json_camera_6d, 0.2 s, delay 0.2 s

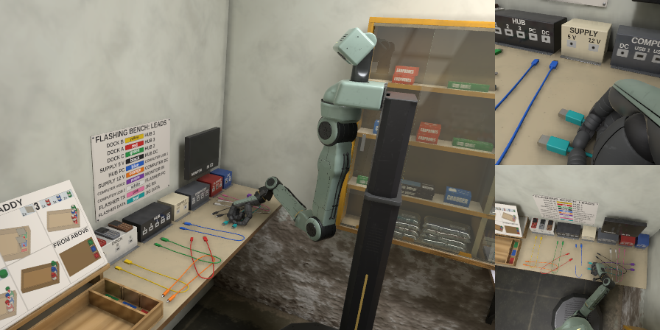R -54 287 1738, -27 95 -16, -90 -20 38, 0, tips 23 45 128, 25 63 131, 8 53 81, -13 49 73. Base. Camera 817, 7 -95 -31
{"arm": {"position": [-0.054, 0.287, 1.738], "rotation": [-0.327, -0.252, -0.911, -0.905, -0.195, 0.379], "gripper": 0.000, "thumb": [0.023, 0.045, 0.128], "index": [0.025, 0.063, 0.131], "middle": [0.008, 0.053, 0.081], "ring": [-0.013, 0.049, 0.073]}, "base": [0.000, 0.000, 0.000]}

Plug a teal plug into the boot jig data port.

{"arm": {"position": [-0.052, 0.261, 1.732], "rotation": [-0.334, -0.254, -0.908, -0.901, -0.197, 0.386], "gripper": 0.000, "thumb": [0.023, 0.048, 0.127], "index": [0.026, 0.059, 0.128], "middle": [0.008, 0.053, 0.082], "ring": [-0.013, 0.049, 0.073]}, "base": [0.000, 0.000, 0.000]}
